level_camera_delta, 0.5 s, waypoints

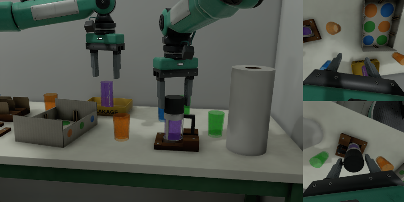R 65 207 799, 0 100 0, -92 0 -40, 67. L -138 154 932, 1 100 0, -89 0 46, 67. Base. Camera 326, 0 25 97, 100 -1 0

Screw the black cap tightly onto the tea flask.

R500499500500365500500 L499500500501500500500 B500500500
